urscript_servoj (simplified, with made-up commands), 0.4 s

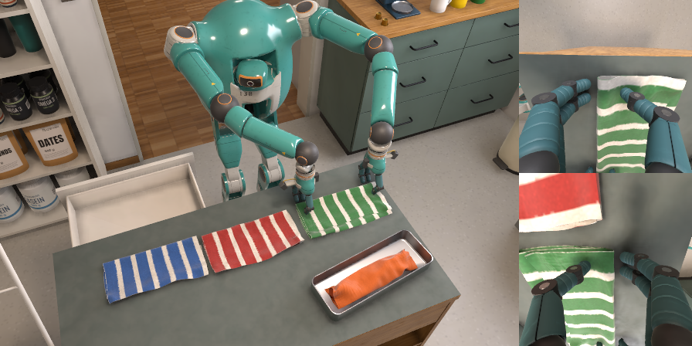R joints 91 12 -72 36 82 -82 -137, 592 1 878, 4 1 -100, -100 1 -4, 41, tips 0 -30 145, 12 29 146, -12 28 147. L joints 98 47 -107 63 -68 63 29, 595 249 878, 5 0 -100, 100 -1 5, 42, tips 0 30 145, 12 -29 146, -12 -29 146. Torso joints 482. Base. Camera 1416 -439 2101, -62 22 -76, 34 94 -1
right: servoj([1.5915, 0.2080, -1.2486, 0.6357, 1.4284, -1.4350, -2.3904])
right: rq_move(171)
right: set_thumb([0.000, -0.030, 0.145])
right: set_index([0.012, 0.029, 0.146])
right: set_middle([-0.012, 0.028, 0.147])
left: servoj([1.7071, 0.8281, -1.8684, 1.0983, -1.1918, 1.1012, 0.5008])
left: rq_move(171)
left: set_thumb([0.000, 0.030, 0.145])
left: set_index([0.012, -0.029, 0.146])
left: set_middle([-0.012, -0.029, 0.146])
set_torso([0.482])
set_base([0.000, 0.000, 0.0000])

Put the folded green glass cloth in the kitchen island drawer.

right: servoj([1.5924, 0.2064, -1.2487, 0.6297, 1.4269, -1.4319, -2.3941])
right: rq_move(170)
right: set_index([0.012, 0.029, 0.147])
right: set_middle([-0.012, 0.029, 0.147])
left: servoj([1.7037, 0.8240, -1.8674, 1.0893, -1.1925, 1.0991, 0.4970])
left: rq_move(170)
left: set_index([0.012, -0.029, 0.147])
left: set_middle([-0.012, -0.029, 0.147])
set_torso([0.481])
